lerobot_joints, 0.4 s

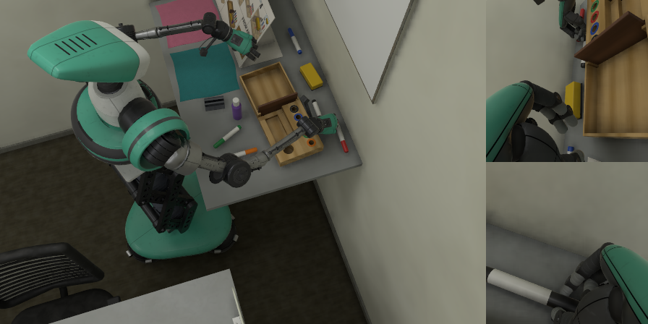R joints 31 25 -19 56 34 -40 31, 625 -304 15, 15 36 -92, 91 -41 -1, 6, tips 15 31 124, 16 59 125, 7 44 66, -9 40 59, -20 39 54. L joints 34 28 -40 95 51 -54 -45, 546 53 151, 45 1 -89, -26 96 -12, 27, tips 15 -26 124, 24 -68 126, 6 -67 125, -10 -40 66, -21 -39 60. Torso joints 449. Base. Camera -141 -890 1761, 22 34 -92, 79 -61 -4
{"right_j1.pos": 30.8, "right_j2.pos": 24.8, "right_j3.pos": -19.5, "right_j4.pos": 56.2, "right_j5.pos": 33.8, "right_j6.pos": -40.0, "right_j7.pos": 31.5, "right_grip.pos": 6, "right_thumb_x.pos": 15.2, "right_thumb_y.pos": 31.0, "right_thumb_z.pos": 123.8, "right_index_x.pos": 15.7, "right_index_y.pos": 59.2, "right_index_z.pos": 125.0, "right_middle_x.pos": 6.5, "right_middle_y.pos": 44.3, "right_middle_z.pos": 66.1, "right_ring_x.pos": -9.4, "right_ring_y.pos": 39.8, "right_ring_z.pos": 58.8, "right_little_x.pos": -20.4, "right_little_y.pos": 38.5, "right_little_z.pos": 53.8, "left_j1.pos": 33.8, "left_j2.pos": 28.1, "left_j3.pos": -40.3, "left_j4.pos": 94.5, "left_j5.pos": 51.3, "left_j6.pos": -53.6, "left_j7.pos": -45.4, "left_grip.pos": 28, "left_thumb_x.pos": 14.9, "left_thumb_y.pos": -25.9, "left_thumb_z.pos": 124.4, "left_index_x.pos": 24.1, "left_index_y.pos": -67.6, "left_index_z.pos": 125.6, "left_middle_x.pos": 6.4, "left_middle_y.pos": -67.3, "left_middle_z.pos": 125.4, "left_ring_x.pos": -10.1, "left_ring_y.pos": -40.3, "left_ring_z.pos": 66.1, "left_little_x.pos": -21.0, "left_little_y.pos": -39.4, "left_little_z.pos": 59.7, "t1.pos": 449.1, "forward.pos": 0.0, "left.pos": 0.0, "turn_left.pos": 0.0}

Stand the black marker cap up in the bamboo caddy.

{"right_j1.pos": 30.0, "right_j2.pos": 26.2, "right_j3.pos": -18.8, "right_j4.pos": 61.6, "right_j5.pos": 32.5, "right_j6.pos": -43.9, "right_j7.pos": 33.9, "right_grip.pos": 0, "right_thumb_x.pos": 16.3, "right_thumb_y.pos": 41.1, "right_thumb_z.pos": 120.9, "right_index_x.pos": 17.0, "right_index_y.pos": 50.3, "right_index_z.pos": 122.1, "right_middle_x.pos": 6.5, "right_middle_y.pos": 44.2, "right_middle_z.pos": 65.9, "right_ring_x.pos": -9.6, "right_ring_y.pos": 40.1, "right_ring_z.pos": 58.9, "right_little_x.pos": -20.2, "right_little_y.pos": 39.3, "right_little_z.pos": 54.3, "left_j1.pos": 33.8, "left_j2.pos": 28.1, "left_j3.pos": -40.3, "left_j4.pos": 94.6, "left_j5.pos": 51.3, "left_j6.pos": -53.6, "left_j7.pos": -45.4, "left_grip.pos": 27, "left_thumb_x.pos": 14.9, "left_thumb_y.pos": -26.0, "left_thumb_z.pos": 124.4, "left_index_x.pos": 24.5, "left_index_y.pos": -67.5, "left_index_z.pos": 125.8, "left_middle_x.pos": 6.4, "left_middle_y.pos": -67.4, "left_middle_z.pos": 125.4, "left_ring_x.pos": -10.1, "left_ring_y.pos": -40.2, "left_ring_z.pos": 65.7, "left_little_x.pos": -21.3, "left_little_y.pos": -38.6, "left_little_z.pos": 58.9, "t1.pos": 449.1, "forward.pos": 0.2, "left.pos": 0.0, "turn_left.pos": 0.0}
